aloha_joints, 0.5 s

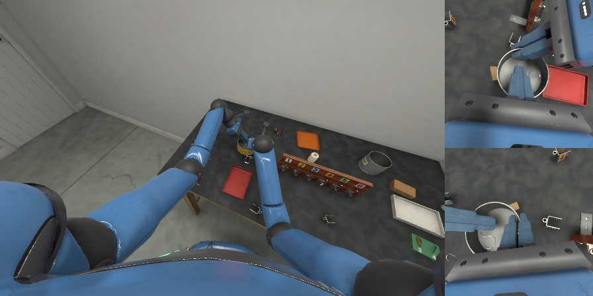R joints -16 15 108 -12 -85 -165, 622 -105 117, 63 -3 -77, -3 -100 1, 7. L joints -12 44 61 43 -101 100, 631 -52 134, -14 -65 -75, -98 21 0, 0. Torso joints 677. Base. Camera 104 9 745, 60 7 -80, 12 -99 0
[-0.209, 0.768, 1.062, 0.743, -1.767, 1.744, 0.00, -0.284, 0.261, 1.878, -0.205, -1.479, -2.878, 0.08, 0.677, 0.000, 0.000, 0.000]

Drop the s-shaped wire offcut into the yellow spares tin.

[-0.209, 0.768, 1.064, 0.742, -1.767, 1.744, 0.23, -0.283, 0.261, 1.878, -0.205, -1.479, -2.878, 0.00, 0.677, 0.000, 0.000, 0.000]
